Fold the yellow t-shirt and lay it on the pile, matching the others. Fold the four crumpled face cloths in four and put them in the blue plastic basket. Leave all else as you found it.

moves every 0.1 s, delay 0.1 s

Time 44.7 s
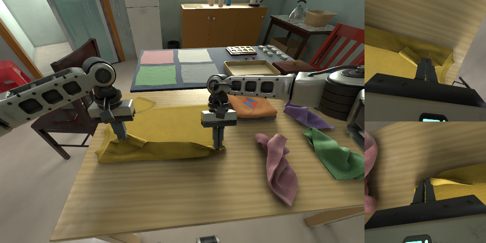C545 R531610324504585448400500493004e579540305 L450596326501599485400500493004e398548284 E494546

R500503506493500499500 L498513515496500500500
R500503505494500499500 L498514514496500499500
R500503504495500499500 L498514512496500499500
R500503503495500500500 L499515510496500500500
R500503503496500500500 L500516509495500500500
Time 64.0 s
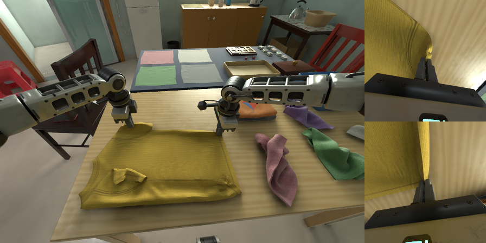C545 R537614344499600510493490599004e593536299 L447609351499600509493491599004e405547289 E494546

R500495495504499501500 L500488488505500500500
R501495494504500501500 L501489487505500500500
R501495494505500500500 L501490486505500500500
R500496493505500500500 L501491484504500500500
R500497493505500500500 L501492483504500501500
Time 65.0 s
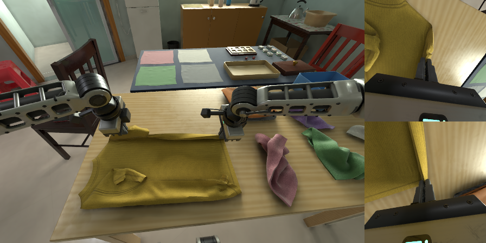C545 R537609336498596528493472596003e601534293 L448599334498596528493472596004e390543279 E494546

R501500492505500500500 L502500480505500500500
R501500492505500500500 L502501480504500500500
R500500491505500501500e504500496 L501502481504500500500
R501501491505500501500e504499496 L501503482505500501500
R501502492505500500500 L501504482505500501500
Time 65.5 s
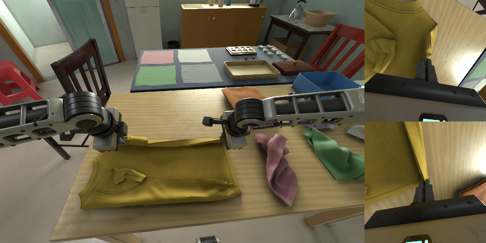C545 R537609331497593537494463593003e604535291 L449599324498593536493463593004e385544273 E494546

R500503493504500500500 L501505483504500500500
R500503493504500500500 L501507484504500500500
R501503493505500501500 L501508485505500501500
R501503494505500501500 L501508486505500501500
R500503495505500500500 L501509488505500500500
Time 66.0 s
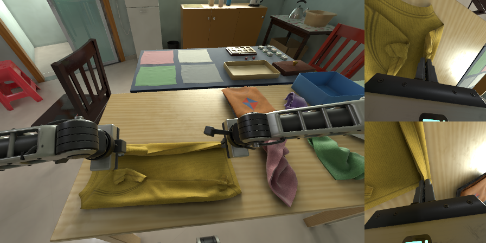C545 R538611327497589545494455589003e605537289 L449603315497589545494455589004e383547268 E494546

R500504495505500500500 L501510489504500500500
hold
L500502498501500500500
hold
hold
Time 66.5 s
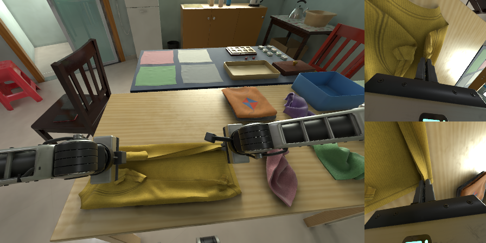C545 R538612326497587549494451587003e606539288 L450606311497587549493450587004e382550266 E494546

hold
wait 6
R500502498502500500500 L500504497502500501500
R500503496504500500500 L500508493503500501500
R501504494504500500500 L501511490504500500500
R501505494505500501500 L501512489505500500500
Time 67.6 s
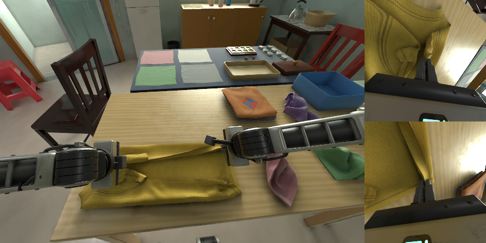C545 R538613325497585552494448585003e606540287 L450608309496585552494448585004e382551265 E494546

R500505494505500501500 L501512490505500501500
R500503495504500500500 L501509493503500501500
L501505496502500500500
hold
hold
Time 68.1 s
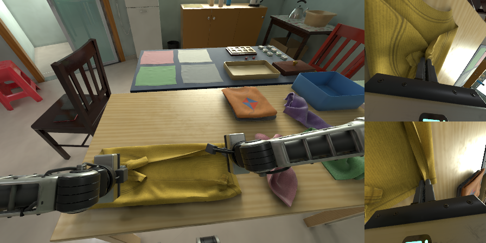C545 R538615322496582557494443582004e607543286 L450613305496582558494442581004e382555263 E494546

hold
R500499500500500500512 L499499500499500500512
R500497499 L499498499
L500498499500500500500
R501499500
R501497499498500500500 L501497499497500500500
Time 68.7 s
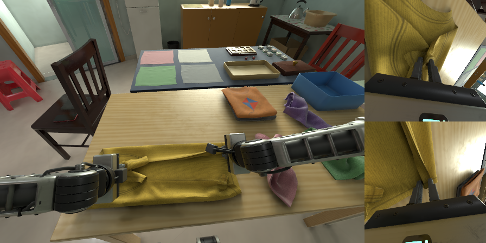C545 R538614322496582557494443582016e607543286 L450612305496582557494443582015e382555262 E494546

R501494496495500500500 L501494498494500499500
R501491495493501500500 L501491496491499498503
R500490495492501500504 L501489494489498498504
R500489496491502500500 L502488494489498498500
R500489496491502500503 L503488494490498498500e500488508
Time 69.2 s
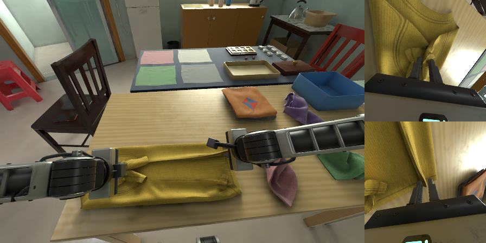C545 R538610320496587549495450587019e608539286 L450608303497589546492454588020e382552264 E494546

R500489498492504501500 L504488494491497498500
R501489500492506502503 L506488494491494498506
R502489502491509502500 L511487494492491497500
R502489504491512502504 L515486494493488496503
R501489504491514503500e498490504 L518486494493486496500
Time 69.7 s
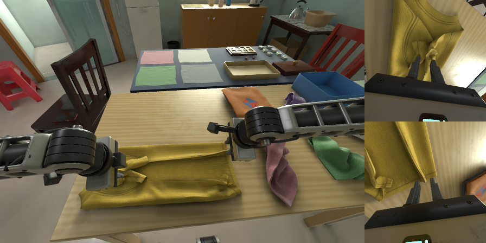C545 R539604320498594535505465594025e608534286 L453601300497595530482470594026e384548270 E494546

R501489504492515503503 L521487494493484496504
R502490504492516503500 L522488495494483496500
R503491504493517503503 L523488496495483496503
R502492505493517503500 L524490496495484497500
R502493505493517503503 L525491495495483497503e522497520
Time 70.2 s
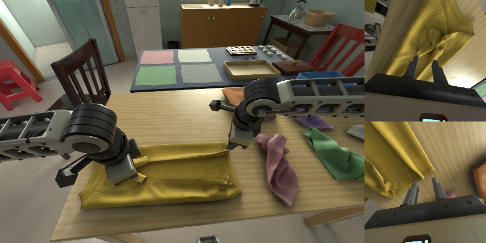C545 R540598322500598520534481592035e607531288 L465594297498598518453483586036e395549281 E494546

R502494505494517503500 L525492495496483496500e522490519
R501495504495517503500 L526494496497483497500e523488519
R500497504496517502500 L527496496497483497500e526494517
R500499504497517502504 L528498496497482497504e526496515
R500500503497517501500 L529500497497482498500e528499514
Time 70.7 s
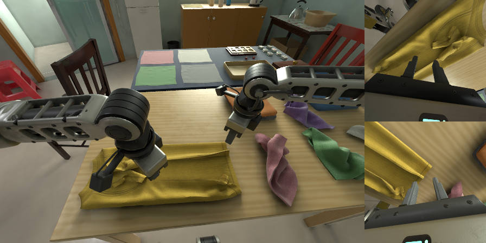C545 R540595324499600510563493577038e605530289 L479590294499600510427492568039e408546291 E494546

R499501503497517501500 L531502497497482498500e530503512
R498501503497518501500 L532503497498482498500e531496512
R498501503498518501503 L532503497498482499503e531494511
R498502503498518501500 L533503498498482499500e532498509
R498502503498518500500 L533504498498482499500
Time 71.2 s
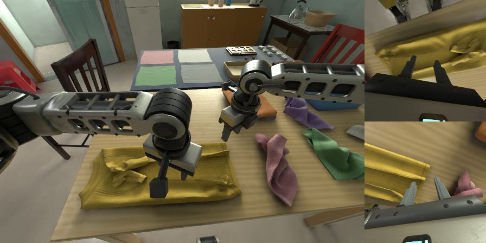C545 R540596326499600504585498553045e604531291 L496591292499600505408497540046e425545298 E494546

R498502503498518500500 L533505498499482499500
R497502503499518500500 L532505498499482499500
R497503502499517500500 L530505499499483499500
R497503502499515500503 L527504499499485499503
R498502502499512500500 L522504499499488499500
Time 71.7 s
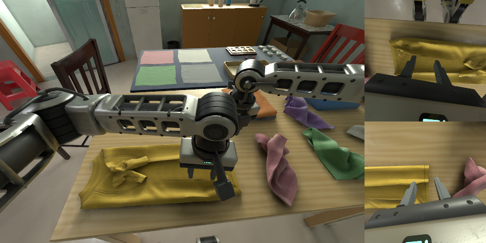C545 R538597327500600501598500521045e601532293 L513594291499600501400499507046e442547299 E494546

R499501501499509500500 L516503500499491499500
L509502500
R500500500500501500500 L503500500500499500500
L500500500
hold
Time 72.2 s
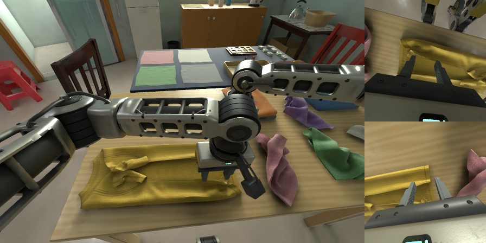C545 R538598328500600500600500507048e600532294 L521595290500600500400500493049e449549298 E494546

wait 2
R498504500 L505504500
R496507499 L511509500
R496511499 L517514499
R495513499 L520516499
R495515498 L520517499
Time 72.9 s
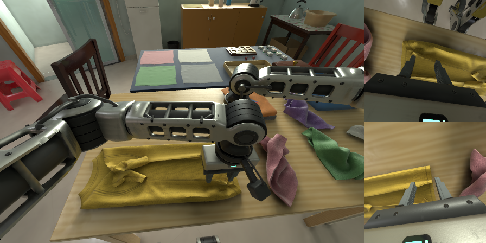C545 R537600328500600500600500507048e599534294 L525599290500600500400500493049e453550298 E494546

R495515498 L519518499
R496515499 L515518500
R497514499 L511517500
R498514499e497502502 L507516500
R499515499 L504515499
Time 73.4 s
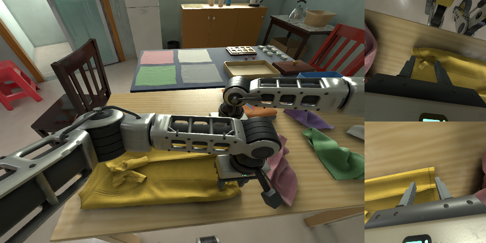C545 R534608327500600500600500507048e597537296 L534608290500600500400499493049e462554294 E494546

R499514500 L502514499
R500514499 L501513500
R500511500 L501511500
R500508500 L501508500500500500497
R500504500500500500497 L500504500500500500496
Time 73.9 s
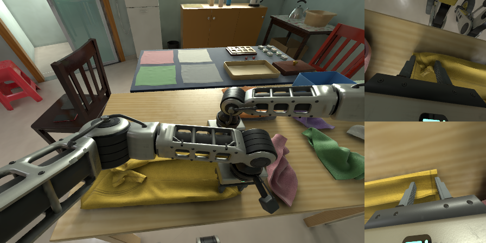C545 R534616327500600500600500507048e596540296 L535615289500600500400500493048e463558293 E494546

R500502500500500500509 L500502500
L500502500500500500503
hold
hold
hold
R500502500500500500490 L500502500500500500490
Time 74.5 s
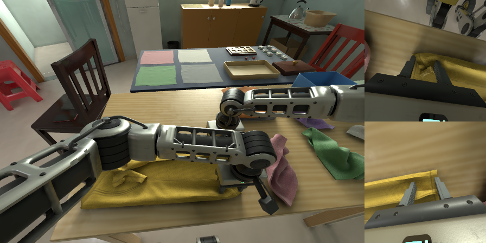C545 R534616327500600500600500507047e596540297 L535616289500600500400500493048e464558293 E494546

R500502500500500500490 L500502500500500500490
hold
R501502500500500500503 L499502500500499500503
R501502500500500500494 L499502500500499500494
R501503499500500500490
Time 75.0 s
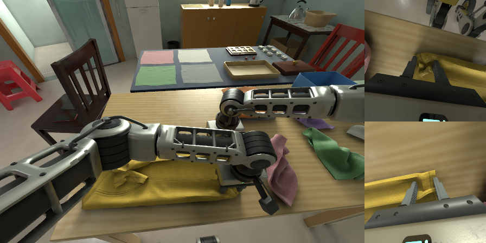C545 R534616327500600500600500507040e596540297 L535616289500600500400500493041e463558293 E494546

R501503499499500500490
R500502499499500500503
hold
hold
R501503500500500500490 L499502501500500500491
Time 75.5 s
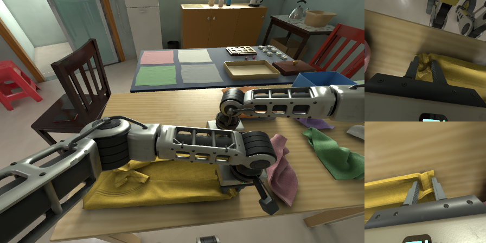C545 R534616327500600500600500507034e596540297 L535616289500600500400500492032e463558293 E494546

R501503500500500500490
hold
hold
R500502499499500500493 L500503501500500500493
Le501497501
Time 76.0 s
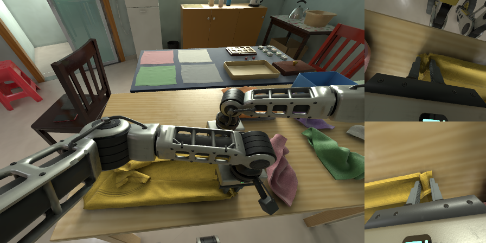C545 R534616327500600501600500508018e596540297 L535616290500600500400500493017e463558293 E494546

hold
R501503500500500500492 L499503500500500500492
hold
hold
R501502500500500500495 L500503500499500501495
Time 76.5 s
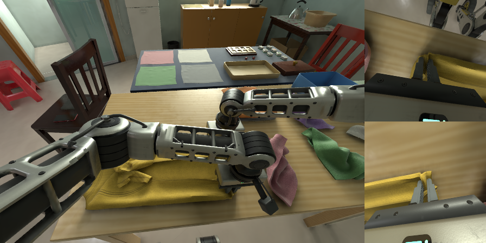C545 R534616327500600500600500508011e596540297 L535616290501600500400501493011e463557293 E494546

R501502500500500500495 L499503500499500501495
hold
hold
L500503500500500500500
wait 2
R502498500 L500499501
R503494500 L502494501500500499500
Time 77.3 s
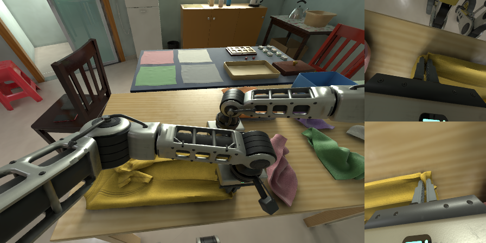C545 R534616327500600501600500508007e596540297 L535616289500600500400500493007e464557293 E494546

R504489500 L504488500500500498500
R504484500 L504484500500500498500
R505481500 L505482500500500498500
R506480501 L507481501500500497500
R507481501 L508480501501500497500
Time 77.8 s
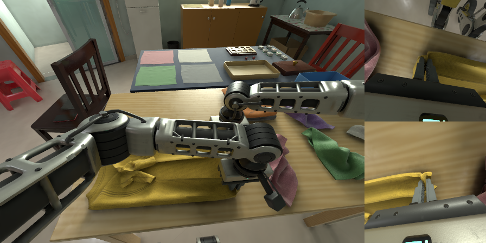C545 R536610327500600500600500508007e598537295 L537610290503600500400503493007e464555294 E494546

R508481501 L508481501501500497500
R509481501 L509481500500500496500
R511481501 L511481500500500496500
R513481501 L514480501500500496500
R516480501 L516480502501500495500
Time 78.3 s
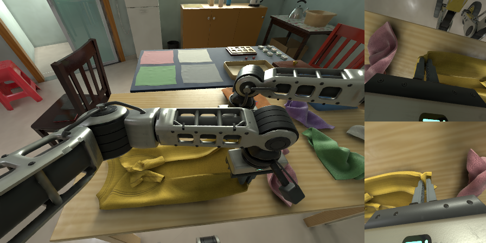C545 R540599327500600501600500508007e602533292 L542599290510600501401510493007e465551294 E494546

R517480502 L517480502501500494500
R517480501 L517480502500500494500
R516481501 L516481502500500495500
R514482501 L514482501501500496500e507488500
R510484501 L510484501501500497500e504484502
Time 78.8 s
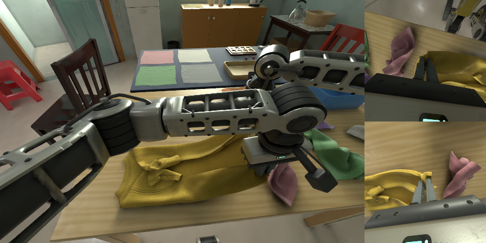C545 R549588328500600500600500508007e608529286 L551588291519598501402519493007e470547294 E494546

R506487501 L506486500500500498500e501482503
R501489501 L501489500e499486503
R496489500500500499500 L496490500500500499500
R490490499500500498500 L491490499
R486491499500500498500 L486490499
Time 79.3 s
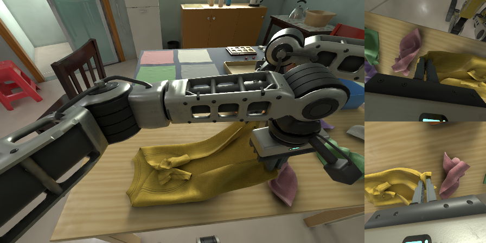C545 R551581328500600500600499508007e609526285 L553581291522597502403522493007e470540295 E494546

R484492499500500498500 L483492499
R482493498500500497500e486493513 L482494498
R480495498500500497500e484493514 L481496498
R480497498500500497500e483495514 L480497498
R479499498500500497500e480496515 L478499498
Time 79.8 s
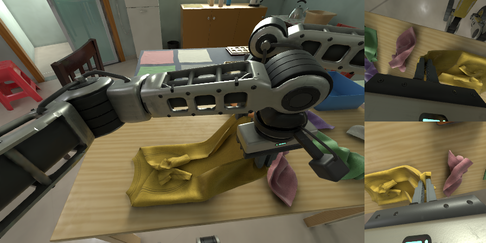C545 R542577327505600501600495507007e602523292 L544577290523597502403523493007e462539298 E494546

R476500498500500497500e479495515 L476500498
R473500498500500496500 L473500498500500499500
R471500498501500496500 L471500498
R471500497501500496500 L471500498500500499500
R473500497501500496500 L474500497500500499500
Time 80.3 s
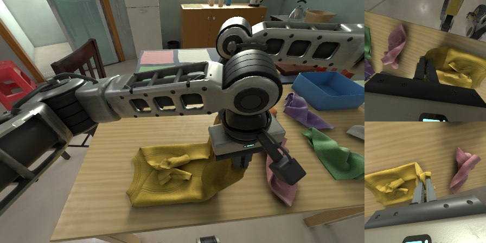C545 R529576326512599501599488507007e590521301 L530576289524597502403524493007e449541300 E494546

R478500498500500497500 L478500498500500499500
R484500499500500498500 L484500499500500499500
R492500499 L492500499
hold
R500500500
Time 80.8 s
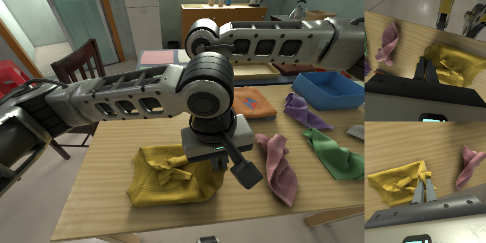C545 R518576325517599501598483507007e579520306 L520576288526597502404526493007e438543300 E494546

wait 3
L500500500
hold
hold
R492501500500500499500 L492501499500500499500
R484501499500500498500 L484502499500500498500
R476503498500500497500 L476503498500500497500
